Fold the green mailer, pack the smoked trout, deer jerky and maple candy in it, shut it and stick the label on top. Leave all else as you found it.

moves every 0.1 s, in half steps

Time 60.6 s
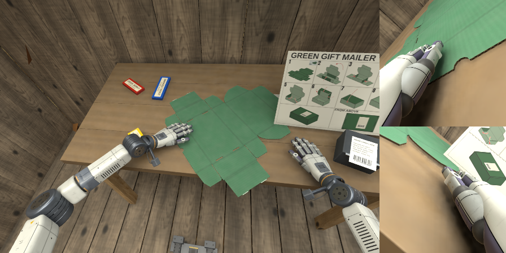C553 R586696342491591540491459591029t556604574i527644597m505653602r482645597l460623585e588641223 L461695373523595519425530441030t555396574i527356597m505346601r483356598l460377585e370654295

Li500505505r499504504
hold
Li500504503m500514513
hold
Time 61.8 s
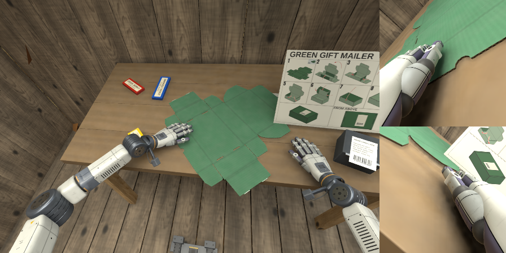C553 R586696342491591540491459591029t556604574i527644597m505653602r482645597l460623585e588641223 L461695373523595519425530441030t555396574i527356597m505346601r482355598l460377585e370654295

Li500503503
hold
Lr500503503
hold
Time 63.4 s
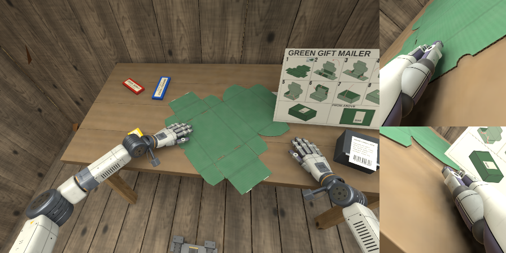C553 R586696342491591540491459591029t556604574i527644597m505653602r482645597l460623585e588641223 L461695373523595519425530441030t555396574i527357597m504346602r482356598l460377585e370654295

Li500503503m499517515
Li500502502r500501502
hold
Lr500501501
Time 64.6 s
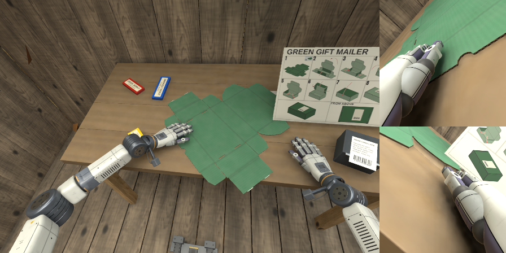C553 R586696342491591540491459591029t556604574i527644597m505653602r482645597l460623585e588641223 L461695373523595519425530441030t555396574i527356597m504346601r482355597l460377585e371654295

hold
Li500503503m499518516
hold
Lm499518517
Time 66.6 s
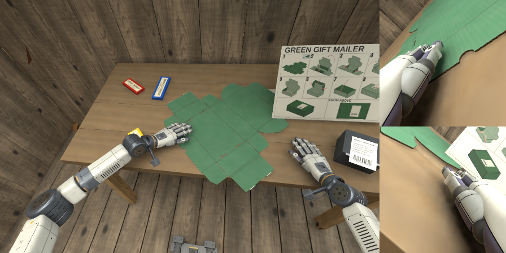C553 R586696342491591540491459591029t556604574i527644597m505653602r482645597l460623585e588641223 L461695373523595519425530441030t555396574i527356597m504346601r482355597l460377585e370654295

hold
hold
Li500502502
hold
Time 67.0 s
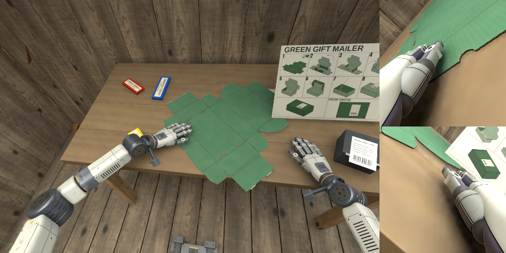C553 R586696342491591540491459591029t556604574i527644597m505653602r482645597l460623585e588641223 L461695373523595519425530441030t555396574i527356597m504346601r482355597l460377585e370654295

Li500501501
Li499502502m499519518
Lr500500501
Lm499520518
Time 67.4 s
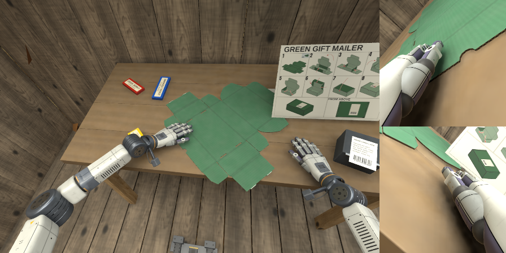C553 R586696342491591540491459591029t556604574i527644597m505653602r482645597l460623585e588641223 L461695373523595519425530441030t555396574i526356597m504346602r482354597l460377585e370654295

Li500502502m499518517r500501500
Lm500518516r500503503
Lr500501500
Lr500500499
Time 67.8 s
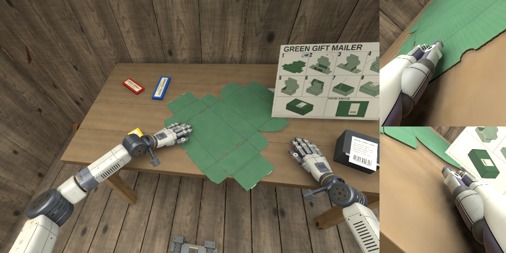C553 R586696342491591540491459591029t556604574i527644597m505653602r482645597l460623585e588641223 L461695373523595519425530441029t555396574i526357597m504347602r482356599l460377585e370654295

Lm500519516r500499498
Lr500499498
Lr500499497
Lr500499497
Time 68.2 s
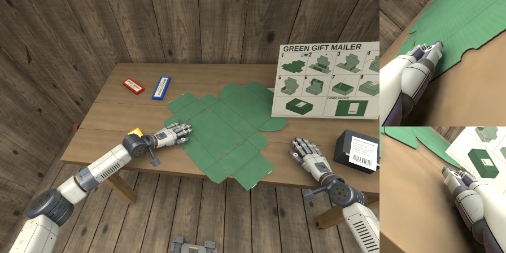C553 R586696342491591540491459591029t556604574i527644597m505653602r482645597l460623585e588641223 L461695373523595519425530441029t555396574i526357597m504347602r483356599l460377585e370654295

Lr499499497
Lr500502500
Lr499499497
Lr499498496
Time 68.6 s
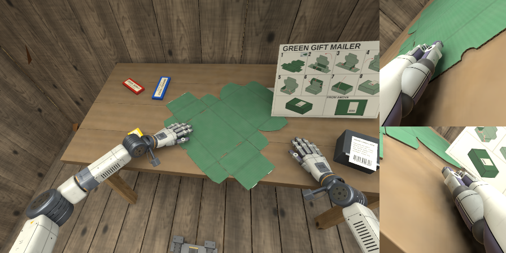C553 R586696342491591540491459591029t556604574i527644597m505653602r482645597l460623585e588641223 L461695373523595519425530441029t555396574i526357597m504347602r482356597l460377585e370654295

Li501501502r500499497
Lr500501501
Lr501502503
Lm499519517r500502504
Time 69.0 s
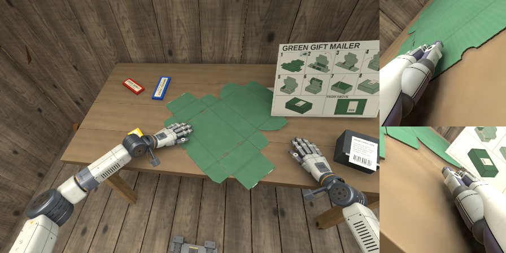C553 R586696342491591540491459591029t556604574i527644597m505653602r482645597l460623585e588641223 L461695373523595519425530441030t555396574i527356597m505346601r482355597l460377585e370654295

Li500503503r500501502
Lr500499500
Li500502502r500500501
Lr500501501
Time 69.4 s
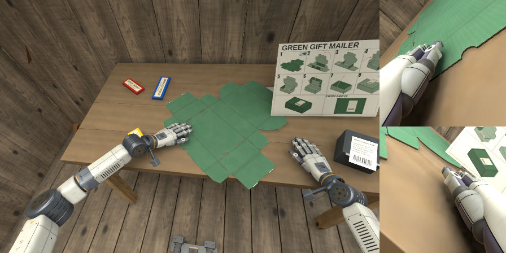C553 R586696342491591540491459591029t556604574i527644597m505653602r482645597l460623585e588641223 L461695373523595519425530441030t555396574i527356597m504346601r482354597l460377585e370654295

Li499502502m499520518r500501500
Lr500500499
Lr500501500
Lr500500501
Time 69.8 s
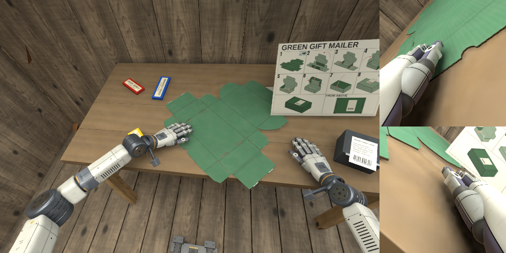C553 R586696342491591540491459591029t556604574i527644597m505653602r482645597l460623585e588641223 L461695373523595519425530441030t555396574i527356597m504346601r482355597l460377585e370654295

Lm500520518
hold
Lr500499499
hold
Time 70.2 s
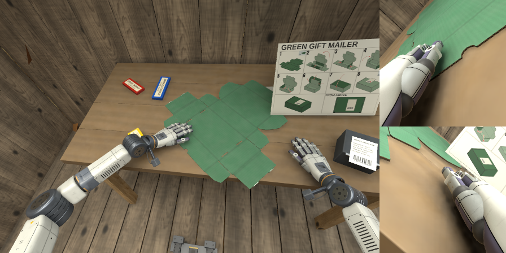C553 R586696342491591540491459591029t556604574i527644597m505653602r482645597l460623585e588641223 L461695373523595519425530441030t555396574i526356596m504346601r482354596l460377585e370654295

hold
hold
Lm500520518
hold
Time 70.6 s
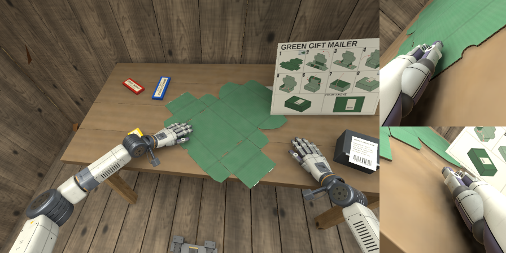C553 R586696342491591540491459591029t556604574i527644597m505653602r482645597l460623585e588641223 L461695373523595519425530441030t555396574i526356596m504346601r482353596l460377585e370654295

hold
Li500502503
hold
hold
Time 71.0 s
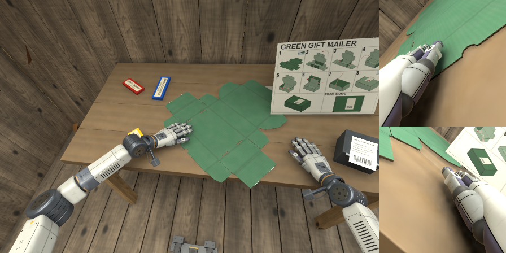C553 R586696342491591540491459591029t556604574i527644597m505653602r482645597l460623585e588641223 L461695373523595519425530441030t555396574i527356596m504346601r482353596l460377585e370654295

hold
Li501503503m500521517
hold
Li501502502m500521517
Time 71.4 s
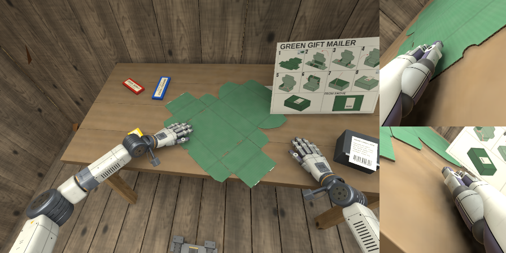C553 R586696342491591540491459591029t556604574i527644597m505653602r482645597l460623585e588641223 L461695373523595519425530441029t555396574i527357597m504347601r482353596l460377585e371654295

Li500502502m500521518
hold
hold
Lm499522519
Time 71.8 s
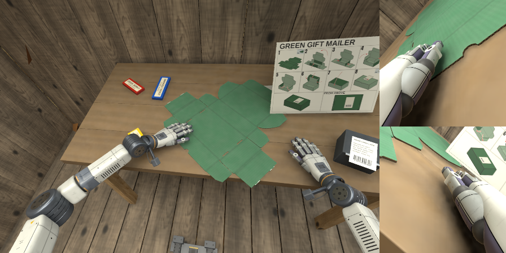C553 R586696342491591540491459591029t556604574i527644597m505653602r482645597l460623585e588641223 L461695373523595519425530441029t555396574i527356597m505347601r482353596l460377585e371654295

hold
hold
hold
hold
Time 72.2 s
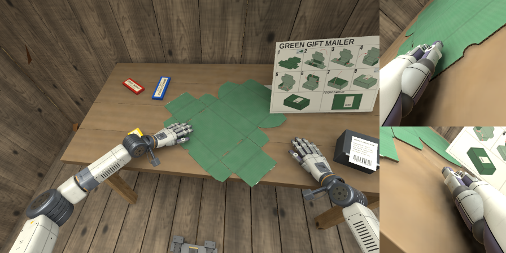C553 R586696342491591540491459591029t556604574i527644597m505653602r482645597l460623585e588641223 L461695373523595519425530441029t555396574i527357597m504347602r482353596l460377585e370654295

hold
hold
Li499502502
hold
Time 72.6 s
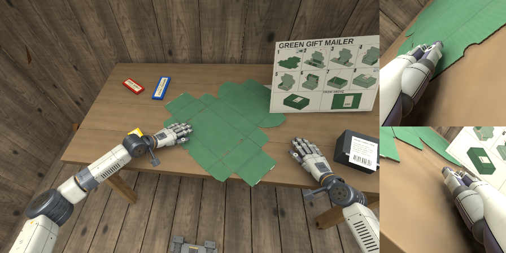C553 R586696342491591540491459591029t556604574i527644597m505653602r482645597l460623585e588641223 L461695373523595519425530441029t555396574i527357597m504347602r482353596l460377585e370654295

Lm500521518
hold
hold
hold
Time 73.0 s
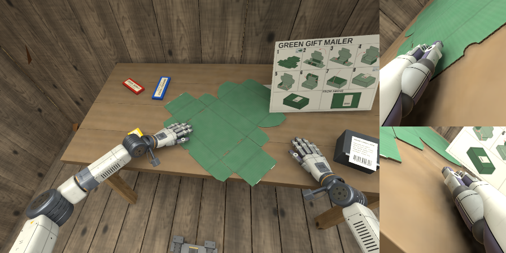C553 R586696342491591540491459591029t556604574i527644597m505653602r482645597l460623585e588641223 L461695373523595519425530441029t555396574i526357597m504347602r482353596l460377585e370654295

hold
Li500502502
Lm500521519
hold
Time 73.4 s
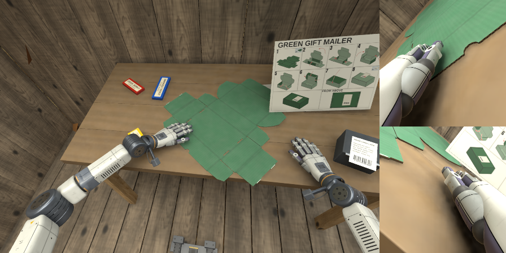C553 R586696342491591540491459591029t556604574i527644597m505653602r482645597l460623585e588641223 L461695373523595519425530441029t555396574i526357597m504346602r482353596l460377585e370654295

Li501502503
Li501501502m500521518
Lm500522518
hold
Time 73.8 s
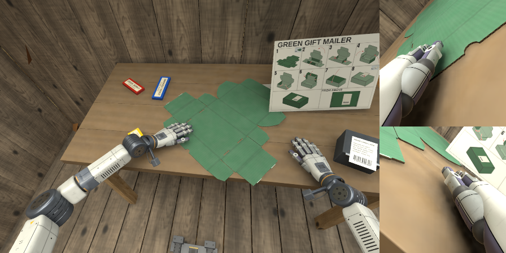C553 R586696342491591540491459591029t556604574i527644597m505653602r482645597l460623585e588641223 L461695373523595519425530441029t555396574i527356597m505347602r482353596l460377585e370654295

Lm500521518
Li500501501
hold
hold
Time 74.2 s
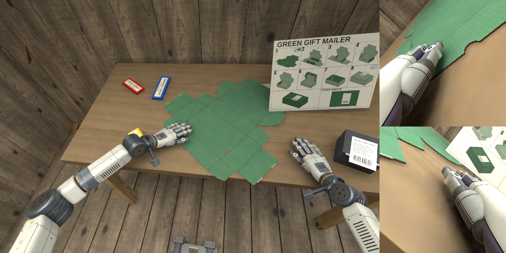C553 R586696342491591540491459591029t556604574i527644597m505653602r482645597l460623585e588641223 L461695373523595519425530441030t555396574i527356597m505346602r482353596l460377585e370654295

hold
Li499501501
Lm499522518
hold
